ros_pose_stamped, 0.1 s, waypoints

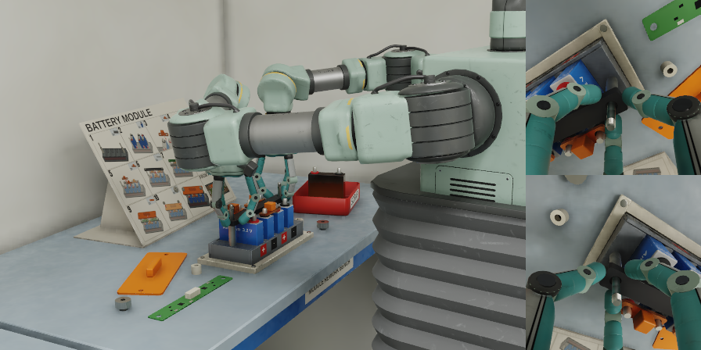R 579 -141 959, 0 0 -100, -15 99 0, 24, tips 0 -17 147, 19 11 147, -19 10 147. L 550 59 958, -1 0 -100, -14 99 0, 25, tips 0 18 146, 19 -11 147, -18 -10 147. Base. Camera -409 1163 1392, 60 -76 -23, -79 -62 -2
right_pose: {position: {x: 0.5791, y: -0.1413, z: 0.9589}, orientation: {x: -0.073, y: 0.997, z: 0.002, w: 0.001}}
right_gripper: {position: 0.0242}
right_thumb: {thumb_x: 0.0000, thumb_y: -0.0174, thumb_z: 0.1466}
right_index: {index_x: 0.0188, index_y: 0.0105, index_z: 0.1471}
right_middle: {middle_x: -0.0187, middle_y: 0.0103, middle_z: 0.1471}
left_pose: {position: {x: 0.5500, y: 0.0587, z: 0.9583}, orientation: {x: 0.071, y: -0.997, z: 0.002, w: 0.003}}
left_gripper: {position: 0.0250}
left_thumb: {thumb_x: 0.0000, thumb_y: 0.0184, thumb_z: 0.1464}
left_index: {index_x: 0.0192, index_y: -0.0109, index_z: 0.1471}
left_middle: {middle_x: -0.0183, middle_y: -0.0104, middle_z: 0.1470}
base: {forward: 0.0000, left: 0.0000, turn_left: 0.000}

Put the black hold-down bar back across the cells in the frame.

right_pose: {position: {x: 0.5794, y: -0.1412, z: 0.9585}, orientation: {x: -0.077, y: 0.997, z: 0.001, w: 0.002}}
right_gripper: {position: 0.0385}
right_thumb: {thumb_x: 0.0000, thumb_y: -0.0272, thumb_z: 0.1465}
right_index: {index_x: 0.0264, index_y: 0.0149, index_z: 0.1470}
right_middle: {middle_x: -0.0252, middle_y: 0.0146, middle_z: 0.1470}
left_pose: {position: {x: 0.5501, y: 0.0588, z: 0.9577}, orientation: {x: 0.068, y: -0.998, z: 0.003, w: 0.003}}
left_gripper: {position: 0.0381}
left_thumb: {thumb_x: 0.0000, thumb_y: 0.0269, thumb_z: 0.1464}
left_index: {index_x: 0.0256, index_y: -0.0152, index_z: 0.1468}
left_middle: {middle_x: -0.0249, middle_y: -0.0147, middle_z: 0.1469}
base: {forward: -0.0006, left: -0.0001, turn_left: 0.000}
